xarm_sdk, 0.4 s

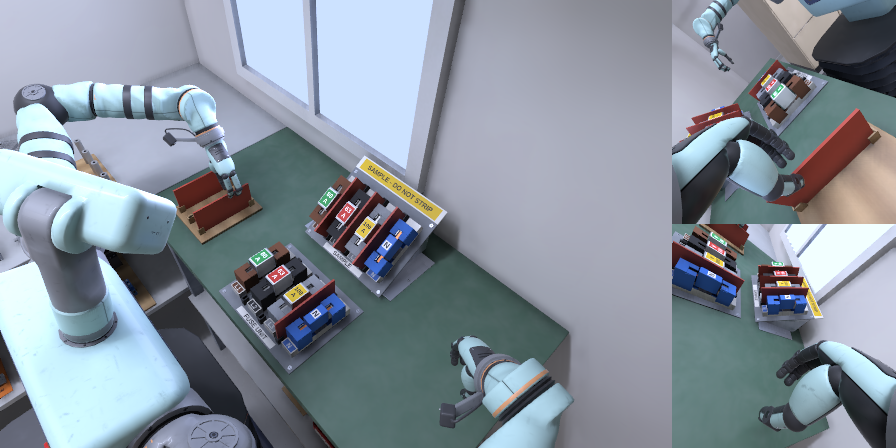R 459 -365 152, 0 0 -100, 67 74 0, 37, tips 12 14 104, 18 64 105, 3 65 105. L 442 283 96, 0 -1 -100, 2 100 -1, 18, tips 12 -24 104, 18 -55 105, 3 -55 105. Base. Camera 145 -424 803, 44 49 -76, 74 -67 0
right.set_servo_cartesian([459.0, -365.1, 151.9, -179.8, -0.1, 137.9])
right.set_gripper_position(392)
right.move_thumb(12.4, 14.5, 104.3)
right.move_index(18.0, 63.9, 105.1)
right.move_middle(3.1, 64.6, 105.0)
left.set_servo_cartesian([441.7, 283.3, 95.6, -179.6, -0.1, 178.7])
left.set_gripper_position(194)
left.move_thumb(12.5, -23.9, 104.4)
left.move_index(18.1, -54.7, 105.2)
left.move_middle(3.1, -55.2, 105.1)
base.move(0.0, 0.0, 0.0)

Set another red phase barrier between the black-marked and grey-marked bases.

right.set_servo_cartesian([459.1, -364.8, 151.8, -179.8, -0.2, 137.9])
right.set_gripper_position(390)
right.move_thumb(12.5, 14.1, 104.3)
right.move_index(18.0, 63.8, 105.1)
right.move_middle(3.1, 64.6, 105.2)
left.set_servo_cartesian([442.2, 283.8, 81.6, -179.7, -0.1, 178.7])
left.set_gripper_position(214)
left.move_thumb(12.6, -22.9, 104.3)
left.move_index(18.1, -55.6, 105.2)
left.move_middle(3.1, -56.0, 105.1)
base.move(0.2, 0.0, 0.0)
